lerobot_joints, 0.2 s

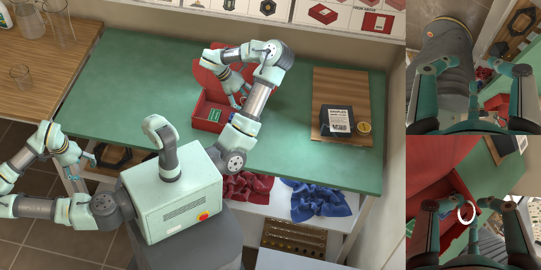R joints -22 136 13 121 -104 118 12, 284 -449 143, -42 -46 -78, -90 31 30, 35, tips 0 -29 146, 14 8 142, -27 16 147. L joints 88 62 -59 136 -105 118 47, 321 224 112, -1 -26 -97, 99 15 -5, 60, tips 0 38 147, 33 -19 146, -33 -19 146. Torso joints 180. Base. Camera -764 283 1553, 55 -28 -79, -47 -88 -1
{"right_j1.pos": -22.0, "right_j2.pos": 136.0, "right_j3.pos": 13.5, "right_j4.pos": 121.3, "right_j5.pos": -104.2, "right_j6.pos": 117.9, "right_j7.pos": 11.8, "right_grip.pos": 24, "right_thumb_x.pos": 0.0, "right_thumb_y.pos": -29.1, "right_thumb_z.pos": 146.2, "right_index_x.pos": 13.5, "right_index_y.pos": 7.9, "right_index_z.pos": 141.9, "right_middle_x.pos": -27.2, "right_middle_y.pos": 15.7, "right_middle_z.pos": 146.7, "left_j1.pos": 88.2, "left_j2.pos": 62.3, "left_j3.pos": -59.3, "left_j4.pos": 135.7, "left_j5.pos": -105.3, "left_j6.pos": 118.2, "left_j7.pos": 46.6, "left_grip.pos": 42, "left_thumb_x.pos": 0.0, "left_thumb_y.pos": 38.1, "left_thumb_z.pos": 146.6, "left_index_x.pos": 33.1, "left_index_y.pos": -18.9, "left_index_z.pos": 146.2, "left_middle_x.pos": -32.9, "left_middle_y.pos": -19.0, "left_middle_z.pos": 146.5, "t1.pos": 179.9, "forward.pos": 0.0, "left.pos": 0.0, "turn_left.pos": 0.0}

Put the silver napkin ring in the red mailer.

{"right_j1.pos": -31.9, "right_j2.pos": 135.0, "right_j3.pos": 18.4, "right_j4.pos": 121.1, "right_j5.pos": -103.7, "right_j6.pos": 114.0, "right_j7.pos": 21.1, "right_grip.pos": 14, "right_thumb_x.pos": 0.0, "right_thumb_y.pos": -18.5, "right_thumb_z.pos": 143.0, "right_index_x.pos": 13.5, "right_index_y.pos": 7.9, "right_index_z.pos": 141.9, "right_middle_x.pos": -16.7, "right_middle_y.pos": 1.7, "right_middle_z.pos": 141.4, "left_j1.pos": 88.2, "left_j2.pos": 62.4, "left_j3.pos": -59.1, "left_j4.pos": 135.9, "left_j5.pos": -105.1, "left_j6.pos": 118.2, "left_j7.pos": 46.8, "left_grip.pos": 42, "left_thumb_x.pos": 0.0, "left_thumb_y.pos": 38.3, "left_thumb_z.pos": 146.6, "left_index_x.pos": 32.9, "left_index_y.pos": -18.6, "left_index_z.pos": 146.2, "left_middle_x.pos": -32.3, "left_middle_y.pos": -18.7, "left_middle_z.pos": 147.0, "t1.pos": 179.8, "forward.pos": 0.0, "left.pos": 0.0, "turn_left.pos": 0.0}
